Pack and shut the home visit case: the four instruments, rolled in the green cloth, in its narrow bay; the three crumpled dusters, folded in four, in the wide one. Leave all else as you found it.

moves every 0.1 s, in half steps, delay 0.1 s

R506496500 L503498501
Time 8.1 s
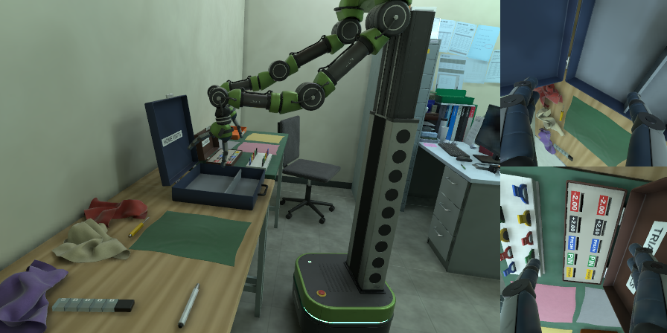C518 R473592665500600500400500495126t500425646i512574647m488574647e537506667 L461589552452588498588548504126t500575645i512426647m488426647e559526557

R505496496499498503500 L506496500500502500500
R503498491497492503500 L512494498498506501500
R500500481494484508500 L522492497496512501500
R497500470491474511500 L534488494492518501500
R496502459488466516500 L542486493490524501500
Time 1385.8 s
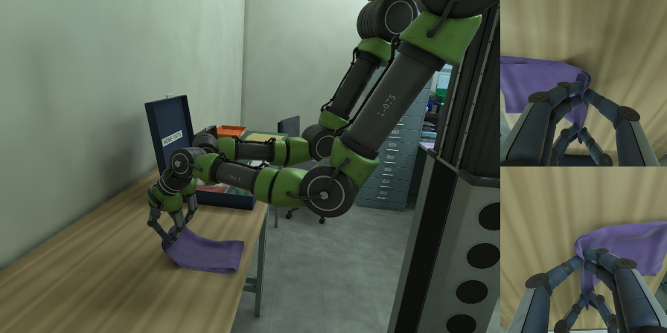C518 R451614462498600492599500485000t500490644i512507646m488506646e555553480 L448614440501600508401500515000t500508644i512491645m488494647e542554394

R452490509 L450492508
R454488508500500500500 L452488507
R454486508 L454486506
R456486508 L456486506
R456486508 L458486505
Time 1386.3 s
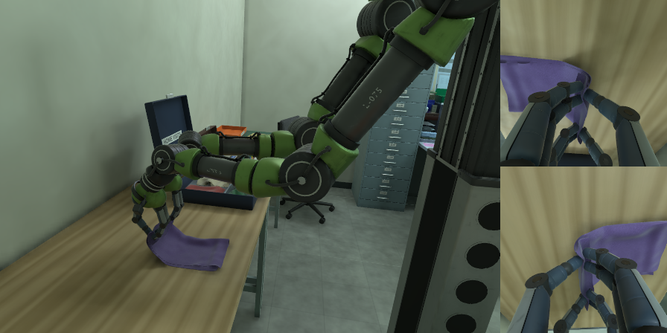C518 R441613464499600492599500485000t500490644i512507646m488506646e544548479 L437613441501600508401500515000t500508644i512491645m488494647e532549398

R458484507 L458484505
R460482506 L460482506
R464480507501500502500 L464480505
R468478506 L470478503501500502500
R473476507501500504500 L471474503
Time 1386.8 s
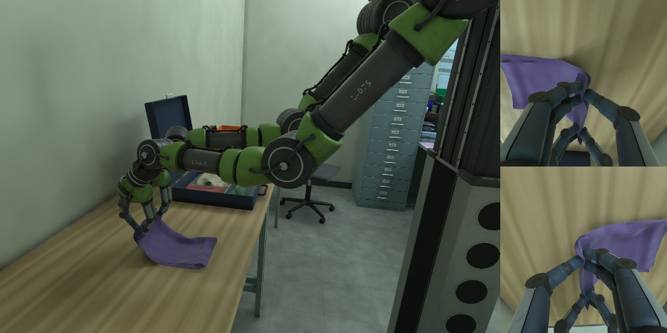C518 R432610465499600492599500485000t500490644i512507646m488506646e535542479 L428610443501600508401500515000t500508644i512491645m488494647e524543400

R477476505 L476476503
R480476504 L480478502501500502500
R486482502 L486484502
R492488502 L490486501
R496492501 L496492501499500503500
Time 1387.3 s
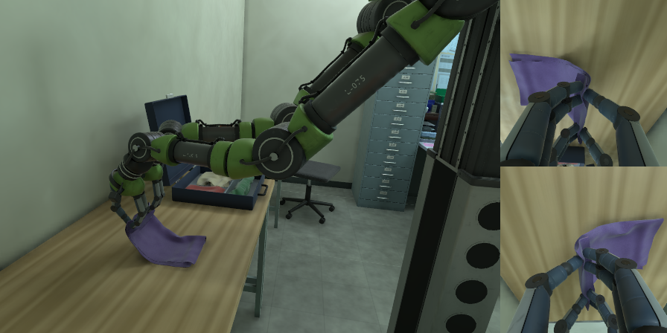C518 R427606466497600493599501485000t500490644i512507646m488506646e531538478 L423606443500600508401499515000t500508644i512491645m488494647e520539402

hold
hold
hold
hold
hold
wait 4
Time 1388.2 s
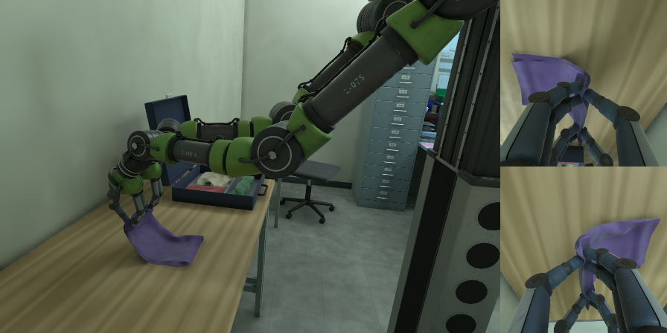C518 R426605466497600493599501485000t500490644i512507646m488506646e530537478 L422605444499600508401498515000t500508644i512491645m488494647e519539402

R506498500 L506498498
R511498501 L510498497
R516500499 L516498497499500498500
R523500499 L522500497
R529500499499500498500 L530500497
R535502497 L536502495501500497500
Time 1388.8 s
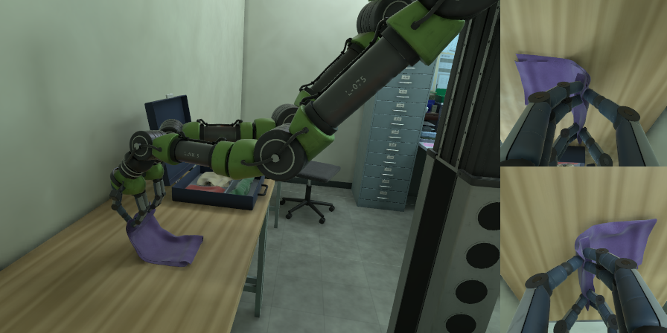C518 R428605466497600493599502485000t500490644i512507646m488506646e532539479 L424605443500600508401499515000t500508644i512491645m488494647e521540402

R541504496 L540504494
R542506495 L542506493
R546508494 L544508494
R546512494 L546510494
R546514494 L546514494
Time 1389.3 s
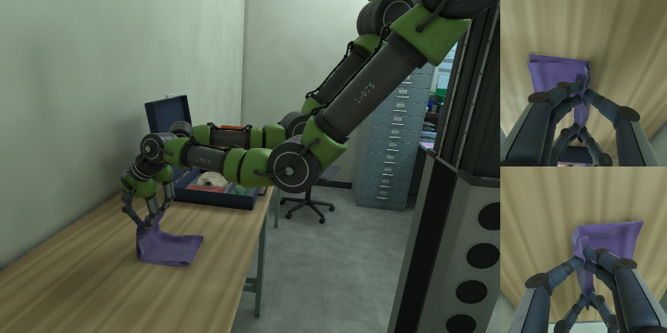C518 R436607465498600492599501485000t500490644i512507646m488506646e539545479 L432607442501600508401500515000t500508644i512491645m488494647e527545399

R544516494 L546518492
R544520494 L542518493
R542520493 L542520493
R540522494 L540522494
R540524494 L538524494
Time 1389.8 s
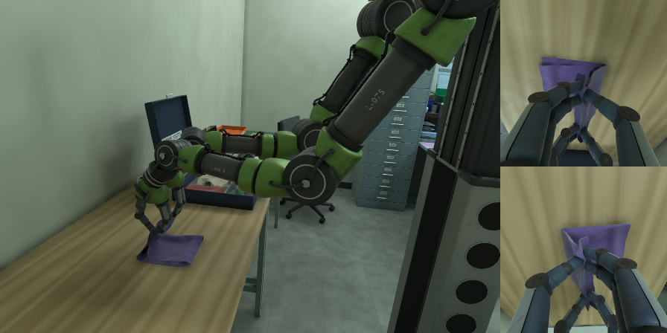C518 R444611464498600492599501485000t500490644i512507646m488506646e548550479 L441611441501600508401500515000t500508644i512491645m488494647e535550397

R536524495 L536524495
R536526495 L536524493
R532524496 L534526494
R532526496 L532524494
R530524497 L530524495
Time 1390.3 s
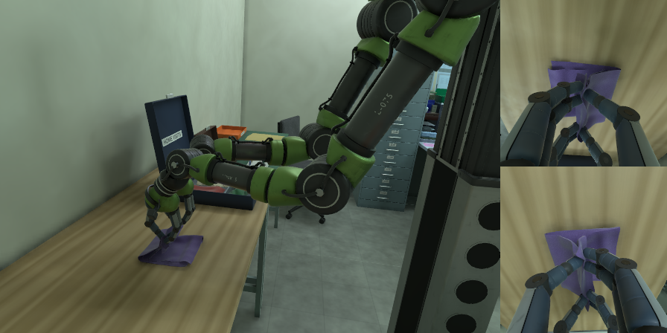C518 R451616463498600492599500485000t500490644i512507646m488506646e554553480 L447616440501600508401500515000t500508644i512491645m488494647e541554394

R529522497 L528522495
R526520496 L528522495
R524518497 L526520496
R524518497 L522516497
R520514498 L520514496
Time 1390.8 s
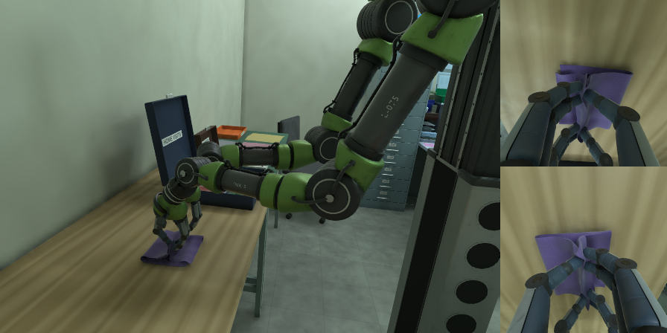C518 R456620462498600492599500485000t500490644i512507646m488506646e559555480 L453620439501600508401500515000t500508644i512491645m488494647e546556393

R516510499 L514510498
R510508499 L510506499
L506504498
hold
hold
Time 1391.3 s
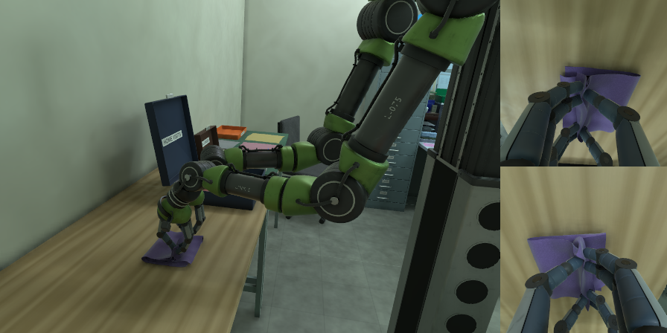C518 R459623462498600492599501485000t500490644i512507646m488506646e561556480 L455622439501600508401500515000t500508644i512491645m488494647e548556392

hold
R504496501 L504496499
R506494500501500497500 L504494499499500498500
R506490500501500496500 L506490500499500496500
R508486499500500494500 L508486499498500494500
R508484499498500494500 L508486499498500494500
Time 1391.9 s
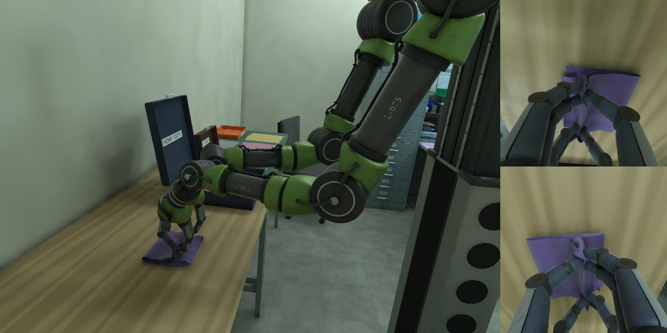C518 R459622462500600493599499485000t500490644i512507646m488506646e561556480 L455622439502600508401501515000t500508644i512491645m488494647e548556392

R508486499498500494500 L508486498498500494500
R508492499500500494500 L508492498498500494500
R506500500500500494500 L506498498500500494500
R504506501 L504506499
R502512499 L502510499
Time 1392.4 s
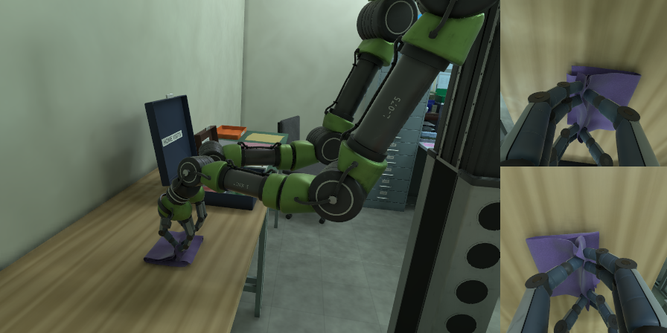C518 R460620461504600492599495485000t500490644i512507646m488506646e560556480 L457620439506600507401505515000t500508644i512491645m488494647e547556392

R500514500 L500514500
R498514501 L498514501
R496514501 L496516499
R494514502 L494514500
R494514502 L496514499499500503500
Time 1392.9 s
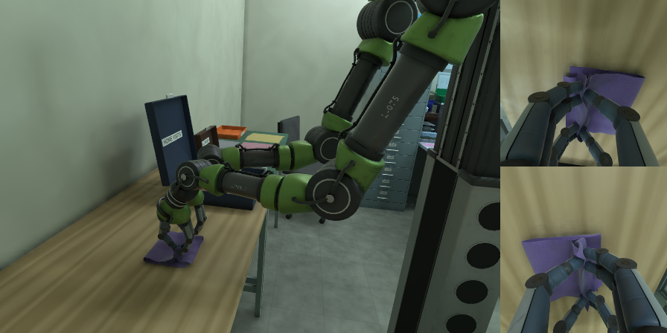C518 R460623461505600492599494485000t500490644i512507646m488506646e559555480 L456623439507599507401506515000t500508644i512491645m488494647e546556393

R496512501501500502500 L496512499
R498508501 L498508501
R501506502 L500506500
hold
hold
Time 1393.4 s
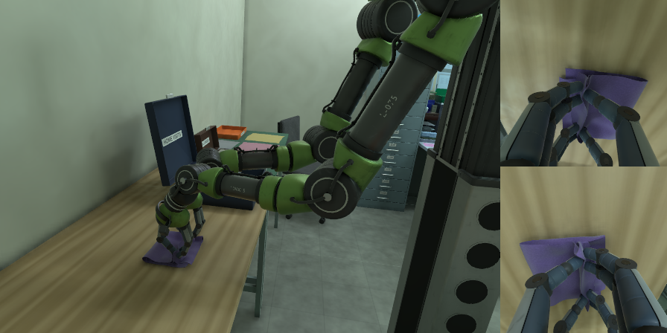C518 R459626462504600492599495485000t500490644i512507646m488506646e558555480 L455626439506600507401505515000t500508644i512491645m488493647e545555393

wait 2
Rt500527484 Lt500473483
R502498499t500520489i500485492m500484491 Lt500480488i500514493m500518490
Rt500501498i500503499m500503498 Lt500500498i500498499m500498497
Rt500484501i500519500m500519500 Lt500518501i500483501m500481499
Rt500479502i500522501m500522501 Lt500523502i500480501m500477500
Rt500478502i500521501m500521501 Lt500523502i500480501m500478501
Rt500489501i500510500m500511500 Lt500511501i500490501m500489501
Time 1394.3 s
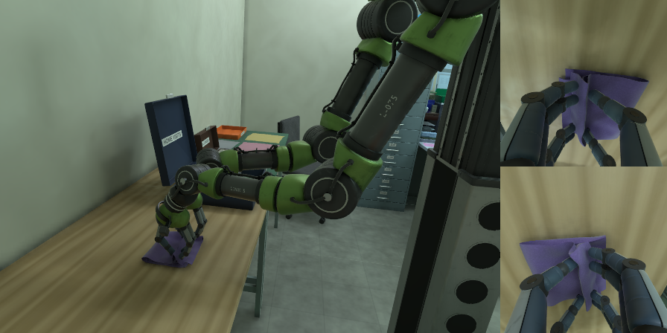C518 R459626462504600492599495485023t500480644i512520646m488519646e558555480 L455626439506600507401505515022t500520645i512480646m488481646e545555393

Rt500497500i500503500m500504500 Lt500503500i500497500m500497500
Lt500499500
Rm500499500
Rm500499500 L502496499
R502496499501500502500
L502496499501500502500
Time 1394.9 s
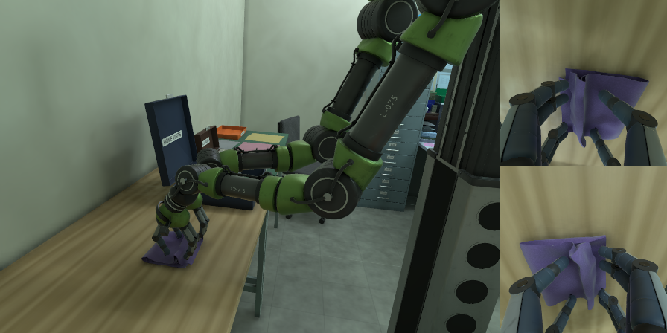C518 R459626462504600492599495485043t500469645i512529646m488529646e558555480 L455626439506600507401505515042t500530645i512471646m488471647e545555393

R504496499 L504496499
R504496501
R504496501 L504496501
R504496501499500503500 L504496501
R504496499 L504496501501500502500
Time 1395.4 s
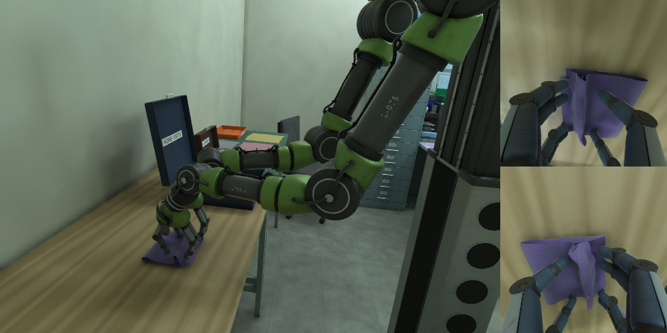C518 R459625462503600492599496485043t500469645i512529646m488529646e559555480 L455625439505600507401504515042t500530645i512471646m488471647e546556393

R504496499 L504496499
L504496499
R502496499
R502496499 L502496499
hold
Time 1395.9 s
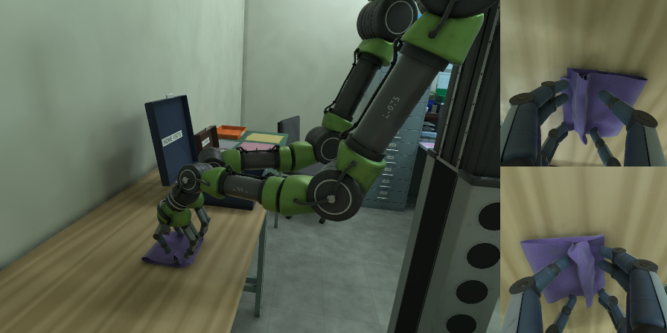C518 R459625462502600492599496485043t500469645i512529646m488529646e560555480 L456625439505600507401504515042t500530645i512471646m488471647e547556392

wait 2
R502496499 L502496499
R500494500 L500494500
R498488501501500502500 L498488501
R494484502 L496484499501500502500
R492482502 L494480500
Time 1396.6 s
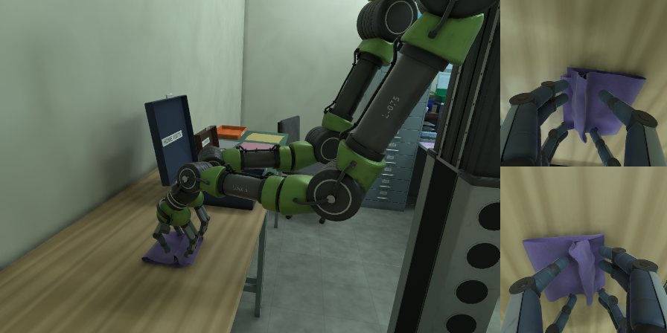C518 R459624462502600492599497485043t500469645i512529646m488529646e560555480 L455624439505600507401503515042t500530645i512471646m488471647e547556392

R490480503 L494480500
R490482501 L494484500
R490486501 L492486501
R492492501 L494492500
hold
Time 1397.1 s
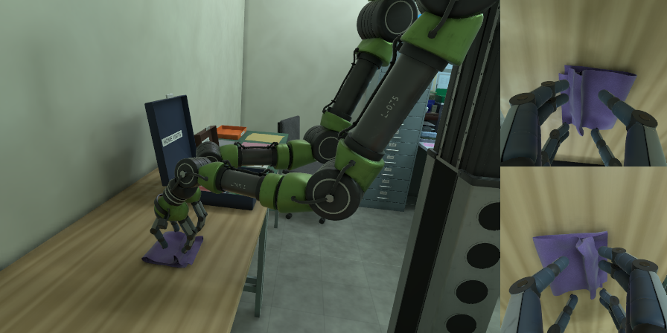C518 R457621462502600492599497485043t500469645i512529646m488529646e558555480 L454620439504600508401503515042t500530645i512471646m488471647e546556393

R498498501 L498498501
R500498500
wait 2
Rt500504500i500496500m500496500 Lt500496500i500504500m500504500
Rt500510500m500495500 Lt500495500i500505500m500505500
Rt500504500i500496500 Lt500495500m500505500
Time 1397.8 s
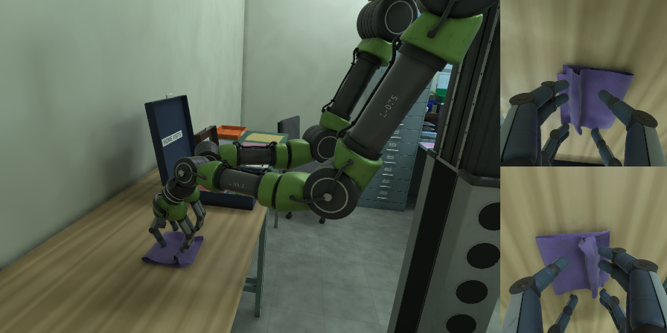C518 R456620462502600492599497485042t500470645i512529646m488529646e557554480 L453620439504600507401503515041t500530645i512471646m488471647e545555393

Rt500504500i500496500m500495500 Lt500495500i500505500m500505500
Rt500503500i500496500m500495500 Lt500495500i500504500m500505500
Ri500496500 Li500504500
Rt500502500i500499500m500498500 Lt500493498i500505499m500505499
Rt500510497i500493498m500493498 Lt500499500i500502500m500501500
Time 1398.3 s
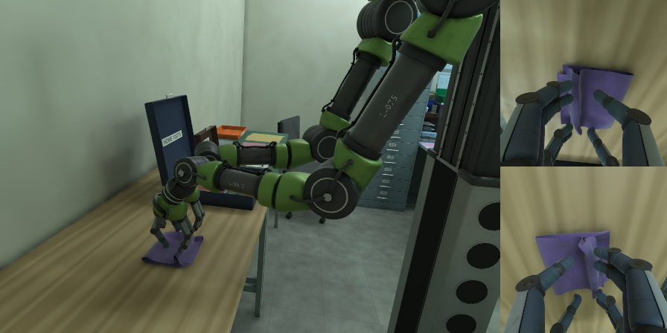C518 R456620462502600492599497485027t500478645i512523646m488521646e557554480 L453620439504600507401503515026t500522645i512478646m488479647e545555393

Rt500502500i500499500m500498500 Lt500494498i500504499m500505499
R502500499t500508497i500494498m500494498 L502500499t500502501i500500501m500499500
R502502499t500495502i500501501m500503501 L502502499
R502504499 L502504499
R502504499 L502504499
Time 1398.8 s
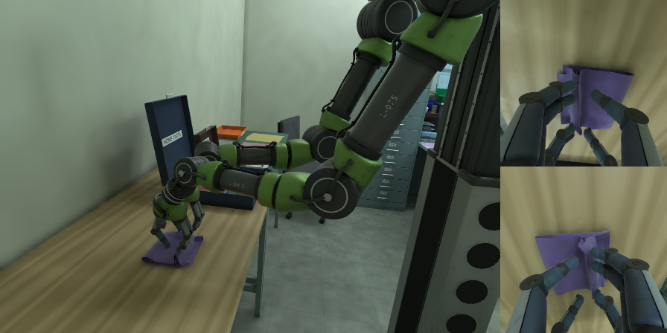C518 R456621462502600492599497485016t500484643i512518645m488516645e557554480 L453621439504600507401503515021t500519645i512481647m488481646e545555393

R502506499 L502506499
R503508501 L502508499
R503510501 L503510501
R503512501 L503512501
R502514499 L504512501
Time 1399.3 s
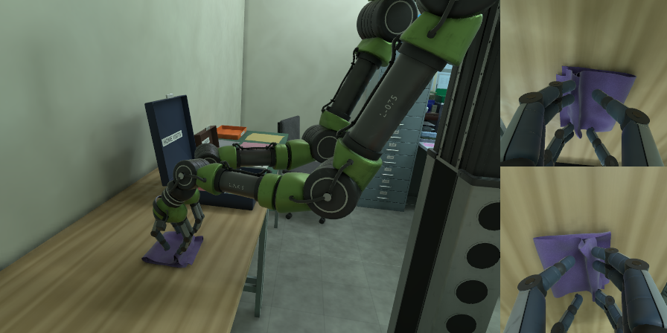C518 R456622462502600492599497485024t500479646i512520646m488520646e557554480 L453622439504600507401503515023t500521645i512480647m488480646e545555393

R502514499 L504514499
R502514499 L504514499
R504512499 L502514499
R504512499 L502512499
R504512499 L502512499
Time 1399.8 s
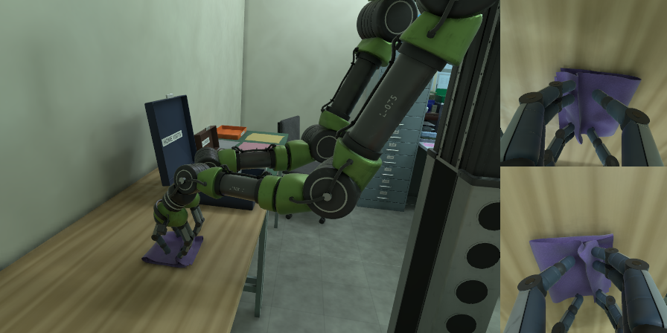C518 R456625462502600492599497485024t500479646i512520646m488520646e557554480 L453625439504600507401503515023t500521645i512480647m488480646e545555393

hold
R503506501 L502506499
hold
hold
hold
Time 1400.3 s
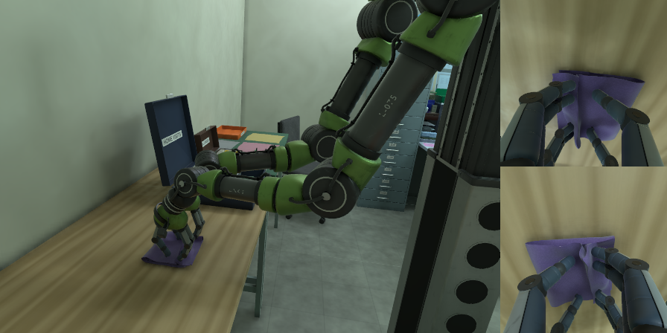C518 R456627462502600492599497485024t500479646i512520646m488520646e556554480 L453627439504600507401503515023t500521645i512480647m488480646e544555393

R502498499
hold
Li500499499
hold
R502502499 L503500501
L503502501
R502504499 L503504501
R500504500 L502504499i500500501
R502504499 L502504499
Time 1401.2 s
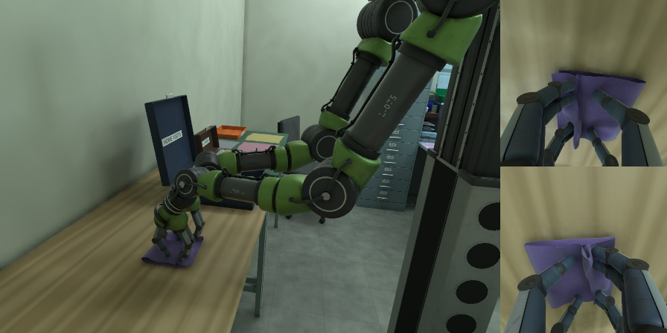C518 R456628462502600492599497485024t500479646i512520646m488520646e556554480 L453628439504600507401503515024t500521645i512480646m488480646e544555393

R502504499 L502504499m500501501
R502504499 L502504499
R502506499
hold
R502506499i500501501
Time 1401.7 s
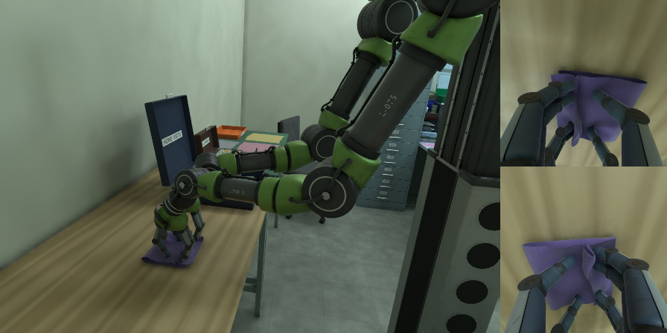C518 R456629462501600492599497485024t500479646i512519646m488520646e556554479 L453628439504600508401503515024t500521645i512480646m488480647e544555393

hold
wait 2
Ri500502501
Ri500510500m500511500
Ri500515500m500515500
Ri500515500m500514500 Li500501501m500500499
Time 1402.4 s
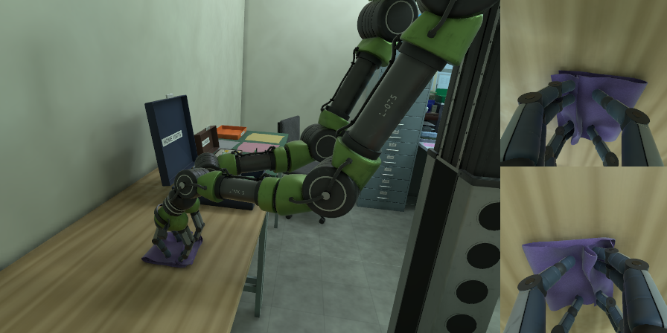C518 R456629462501600492599497485027t500479646i512522646m488524647e556554479 L453628439504600508401503515023t500521645i512480646m488480647e544555393

Ri500511500m500509500
hold
hold
R502502499500500500500
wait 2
Li500499500m500501501
hold
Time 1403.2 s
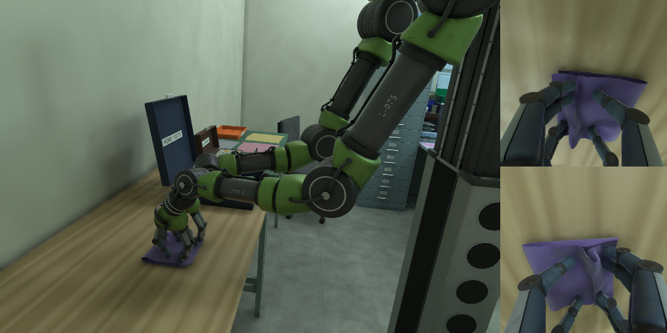C518 R456629462501600492599498485039t500479645i512535646m488536647e556554479 L453628439504600507401503515023t500521645i512480647m488480647e544555393

hold
hold
Li500489500m500489500
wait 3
Rt500499500
hold
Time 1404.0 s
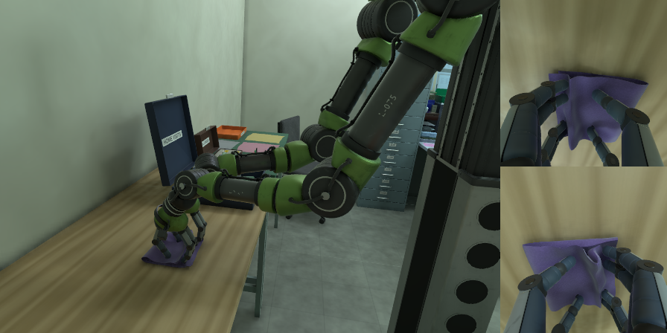C518 R456629462501600492599498485039t500480645i512535646m488536647e556554479 L453629439504600507401503515034t500521645i512469647m488469647e544555393

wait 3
R504502501 L500500500
R504504501 L502504499
L502506499
R504506499 L503508501
L503510501
L503512501
L502510499
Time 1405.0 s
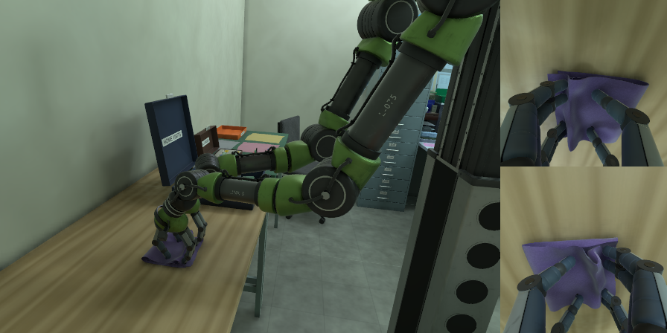C518 R456629462501600492599498485039t500479645i512535646m488536647e556554479 L453629439504600508401502515034t500520645i512469647m488469647e544555394

L504508499
hold
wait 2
Rt500503501i500495500m500495500 Lt500497501i500505500m500506500
hold
Rt500504500 L504506499t500497501
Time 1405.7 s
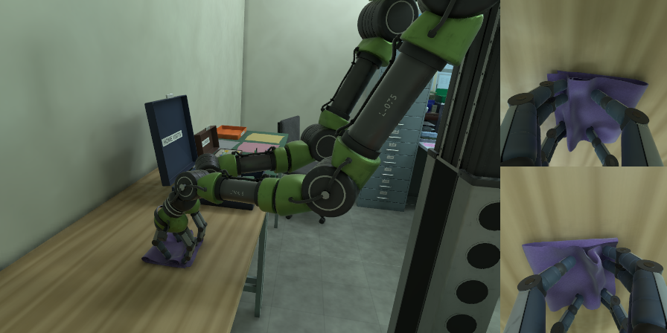C518 R456629462501600492599498485037t500480645i512534646m488534647e556554479 L453629439503600508401502515031t500519645i512470647m488471647e544555394

R504508501t500505500i500495500m500495500 Lt500496500i500505500m500506500
Rt500505500i500495500m500495500 L506508498t500495500i500505500m500506500
R504506501m500495500 Lt500495500i500505500m500506500
Rt500504500i500495500m500495500 Lt500495500i500505500m500506500
Rt500504500i500495500m500495500 Lt500501500i500505500m500506500
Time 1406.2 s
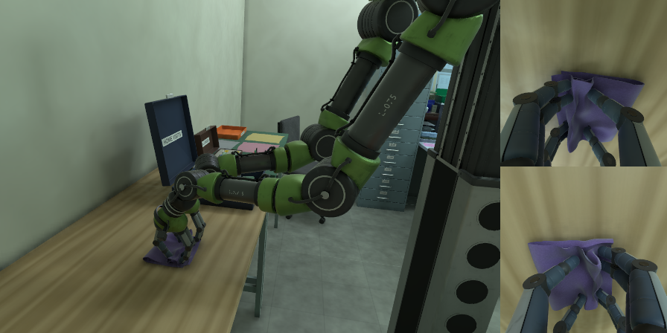C518 R456629462500600492599498485025t500486645i512528646m488528647e556554479 L453629439503600508401502515020t500514646i512475647m488478647e544555394

Rt500504500m500495500 Li500505500m500507499
Rt500504500i500495500m500495500 Li500506500m500507499
Rt500504500i500495500m500495500 Lm500507499
Rt500504500i500495500m500495500 L504508499i500506499m500507499
Rt500504500i500495500m500495500 Li500506499
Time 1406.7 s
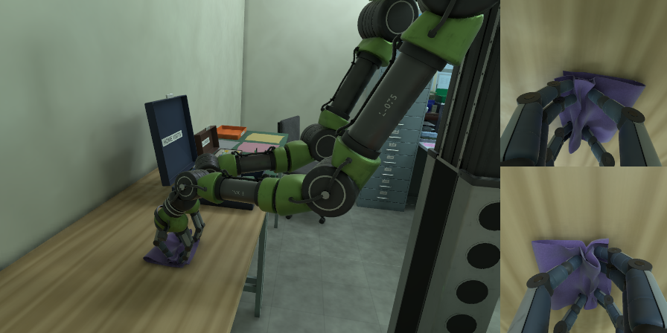C518 R456629462501600492599498485015t500490645i512523647m488522647e555554479 L453629439504600508401502515017t500515645i512478647m488484647e544555394

Rt500499500i500495500m500495500 Lm500507499
Ri500495500m500494500 Li500505500
Ri500494500m500494500 L504506499i500505500m500507499
Rm500494499 Li500506500m500502499
Ri500494499m500493499 Li500506499
Ri500494499m500493499 L502508499i500507499
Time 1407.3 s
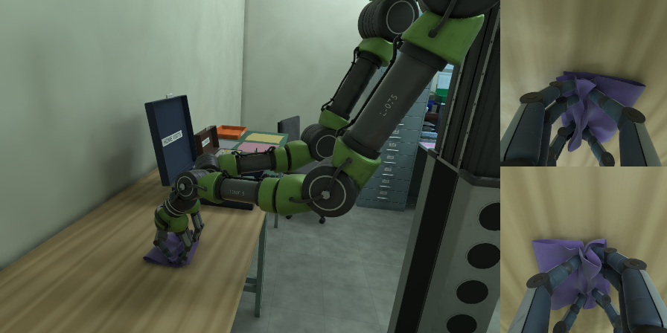C518 R456629462501600492599498485011t500489645i512518647m488516647e555553479 L453629439504600508401502515015t500516646i512481647m488487648e544555394

Ri500494499 Lt500489496i500510497m500511496
Rm500493499 Lt500478489i500519492m500520491
Ri500494499m500493499 Lt500470483i500525488m500526487
Rm500493499 Lm500523488
Rm500499499 Lt500476486
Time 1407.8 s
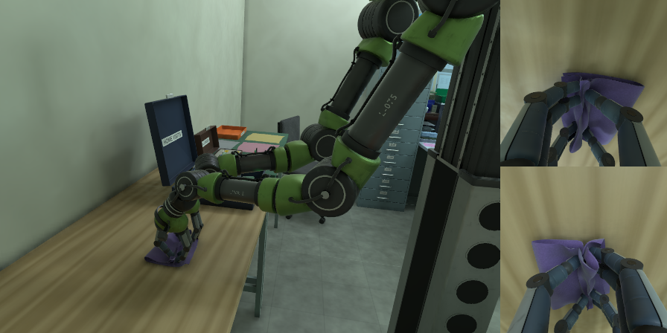C518 R456629462501600492599498485007t500489645i512514647m488512647e555554479 L453629439504600508401502515003t500510643i512488645m488491646e544555394

R504504501i500494499 L503506497i500519491
Rt500505498i500495498m500494498 L503508497
Rt500516492i500486494m500485494
R503506501t500526485i500478490m500477489 L504508499
Rt500528482i500477488m500476487
Rt500527483
Ri500478489
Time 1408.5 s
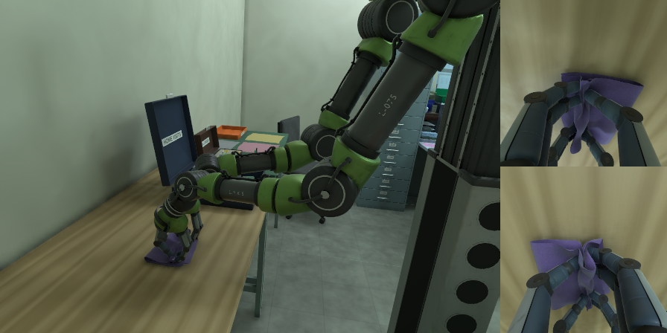C518 R456630462501600492599498485001t500491644i512510645m488509646e556554479 L453630439503600508401502515002t500509642i512488645m488491645e543555394

R503506501
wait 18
R501502502 L504506499
R501500502 L504504499
R501492502 L504496499
R501486502 L502490499
R501478502 L502482499
R501474502 L502476499m500522489
R498468501 L500470500
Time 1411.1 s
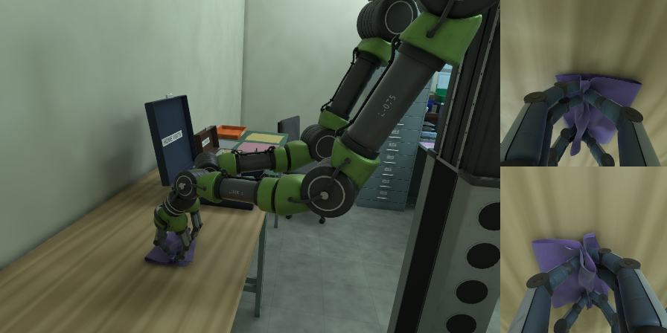C518 R456628462501600492599497485001t500491644i512510645m488509646e556554479 L453628439504600508401503515002t500509642i512488645m488492645e544555394

R500468500 L500468500499500503500
R497466499501500502500 L498468501
R498468501 L498468501
R498470501 L498470501
R498474501 L500474500
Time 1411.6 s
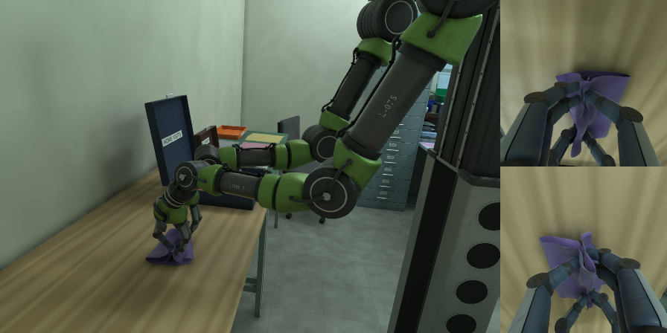C518 R455622462501600492599498485001t500491644i512510645m488509646e557554480 L453622439503600507401502515002t500510642i512488645m488492645e545555393

R500480500 L500480500
R500486500 L500486500
hold
hold
hold
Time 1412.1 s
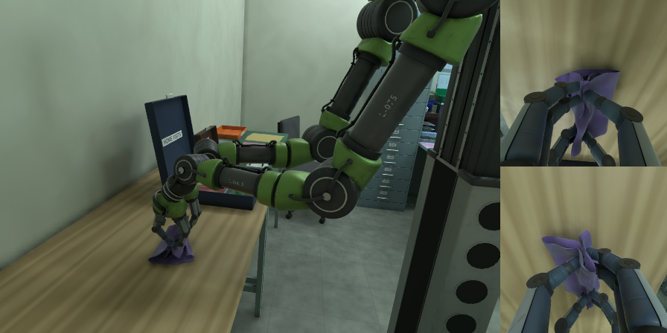C518 R455618462501600492599498485001t500491644i512510645m488509646e557554480 L452619440503600507401502515002t500510642i512488645m488492645e545555393

R502498499 L502498499
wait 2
R502500499 L502500499
R502504499 L504504499
R504508501 L504508499
R504512501 L504512499
R506516500 L504518499
